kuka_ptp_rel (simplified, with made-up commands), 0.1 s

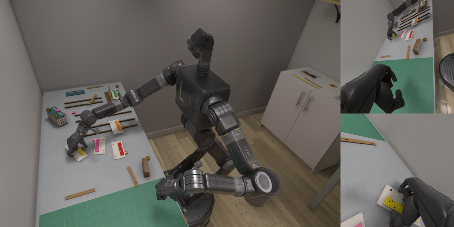R joints 54 14 -42 50 44 -52 -6, 662 -130 831, 3 1 -100, 90 43 3, 33, tips 15 14 113, 16 80 115, 6 44 67, -10 40 59, -21 39 54. L joints -13 59 27 117 88 -82 -35, 330 381 965, -1 0 -100, -64 76 1, 13, tips 17 -27 106, 17 -67 108, 6 -43 74, -10 -40 66, -21 -39 60. Torso joints 336. Base. Camera 576 853 1811, -35 -72 -61, -92 39 6

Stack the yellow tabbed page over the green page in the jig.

R: PTP_REL {A1 0.36, A2 0.25, A3 0.11, A4 0.91, A5 -0.08, A6 -1.01, A7 0.49}
R: GRIP(29.5)
R: SET_ring({ring_x 0.1, ring_y 0.9, ring_z -0.8})
L: GRIP(13.0)
